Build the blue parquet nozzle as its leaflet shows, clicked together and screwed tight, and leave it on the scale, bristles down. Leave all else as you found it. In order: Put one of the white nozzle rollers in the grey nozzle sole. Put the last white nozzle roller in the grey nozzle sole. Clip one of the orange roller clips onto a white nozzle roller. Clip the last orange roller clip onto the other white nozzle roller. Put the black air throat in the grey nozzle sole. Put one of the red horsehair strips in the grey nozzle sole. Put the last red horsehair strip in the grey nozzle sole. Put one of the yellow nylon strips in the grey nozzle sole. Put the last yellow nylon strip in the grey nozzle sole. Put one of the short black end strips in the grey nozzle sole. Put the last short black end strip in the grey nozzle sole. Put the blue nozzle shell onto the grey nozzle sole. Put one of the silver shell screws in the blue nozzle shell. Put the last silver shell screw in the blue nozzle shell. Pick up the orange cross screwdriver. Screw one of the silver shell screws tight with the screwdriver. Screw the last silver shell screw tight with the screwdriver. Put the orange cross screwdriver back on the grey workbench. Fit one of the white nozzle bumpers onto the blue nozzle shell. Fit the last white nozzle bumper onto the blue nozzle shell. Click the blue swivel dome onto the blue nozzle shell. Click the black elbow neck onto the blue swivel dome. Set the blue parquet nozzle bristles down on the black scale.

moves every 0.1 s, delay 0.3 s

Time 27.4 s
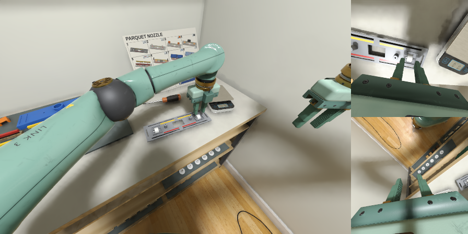C547 R593564305500600500400500502040e635521247 L524587343500600501592500539026e466538300 E502547

hold
B499504500
B496514502
B491527503
B487540505
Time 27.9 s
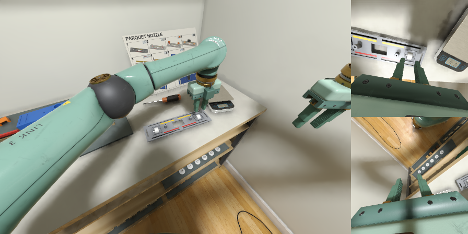C547 R593564305500600500400500502040e634521247 L524586343499600501592500539026e466538300 E502547

B485549506
B484552506
B485550506
B487544505
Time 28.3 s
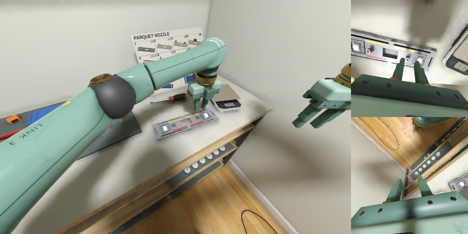C547 R593564305500600500400500502040e631521247 L524586343499600500592501539026e463538299 E502547

B490533504
B494519502
hold
hold
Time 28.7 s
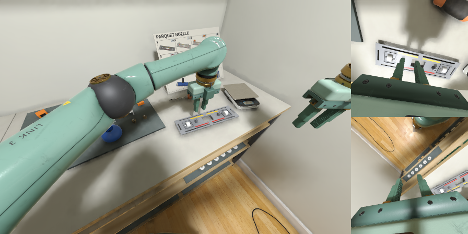C547 R593564305500600500400500502040e634521247 L525586343500600501592500539026e466538300 E502547

hold
hold
L494488499500495500514
L486477500500489500500
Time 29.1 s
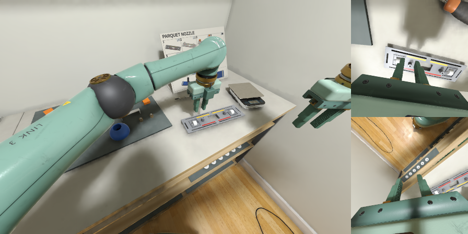C547 R593564305500600500400500502040e634521247 L524586343499600500592500539026e466538300 E502547

L468472501501482501500
L452474501501476501500
L441480502500471500500
L437486502500468500500
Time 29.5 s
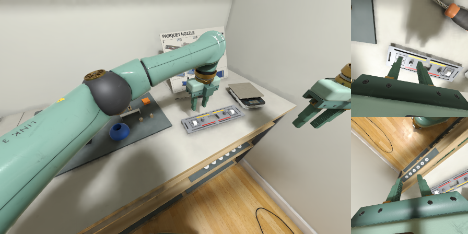C547 R593564305500600500400500502040e634521247 L520580343499600501587500549040e459533302 E502547

L437491501500467501500
L439494501500466501500
L441497501500466501500
L443499502501466501500
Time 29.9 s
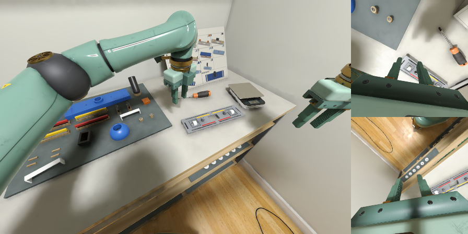C547 R593564305500600500400500502040e635521247 L496572343499600503559499581040e434527303 E502547

L445499502501465500500
L446499501501465500500
L448499501501466500500
L450500501501466501500
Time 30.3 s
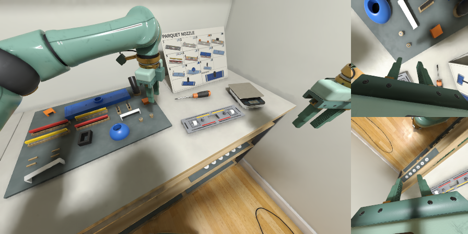C547 R593564305500600500400500502040e635521247 L472571344497600503513497599040e414523298 E502547

L450500501502466500500
L450499502502467500500
L450499502502467500500
L451499501502466500500
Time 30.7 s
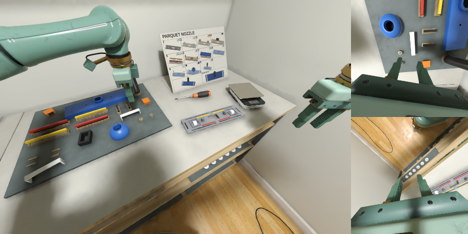C547 R593564305500600500400500502040e635521247 L453571344495600504469495595040e403521292 E502547

L451500501503466500500
L451499502503467500500
L450499502503467499500
L450499502503466499500
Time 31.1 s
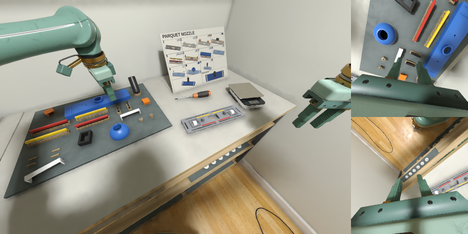C547 R593564305500600500400500502040e635521247 L429571344494600505423492564040e389520282 E502547

L449500501503466499500
L448500501503467500500e488498486
L446500502503467500500
L444501502504467499500
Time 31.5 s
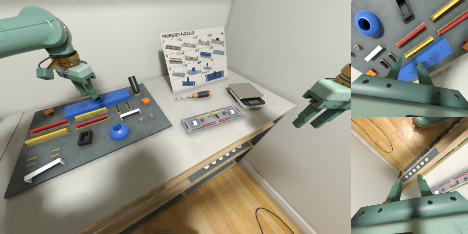C547 R593564305500600500400500502040e635521247 L408571345493600506402492519040e382520274 E502547

L442504502504466499500
L440505502504467499500
L439509502504468499500
L440513502504470499500
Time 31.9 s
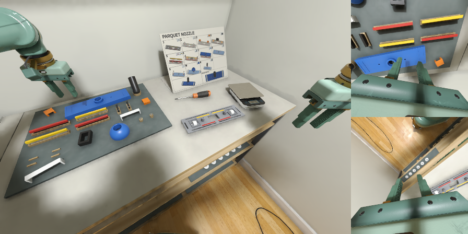C547 R593564305500600500400500502040e635521247 L384572345491599506405493470040e378521270 E502547

L448519502503474499500
L459523502503479500500
L474525502503485501500
L487524501502491501500
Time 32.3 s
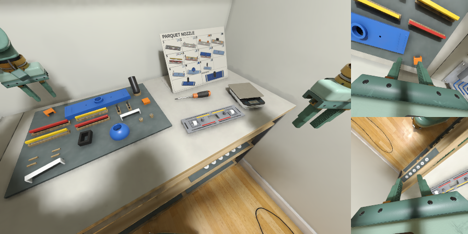C547 R593564305500600500400500502040e635521247 L359577345490599507429498430040e378525271 E502547

L496518500501496500500
L499510500
L500504500
hold
